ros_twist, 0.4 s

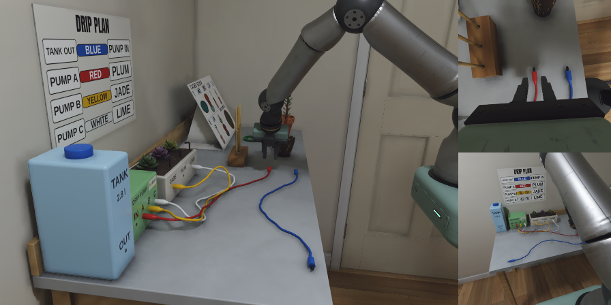R 528 -267 64, -2 -43 -90, -100 5 0, 26. Base. Camera 498 887 435, 14 -94 -30, -99 -15 2

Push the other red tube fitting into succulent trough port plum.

twist: {linear: {x: 0.000, y: -0.013, z: -0.050}, angular: {x: 0.00, y: 0.00, z: 0.00}}
gripper: {position: 0.026}
cmd_vel: {linear: {x: 0.000, y: 0.000}, angular: {z: 0.000}}
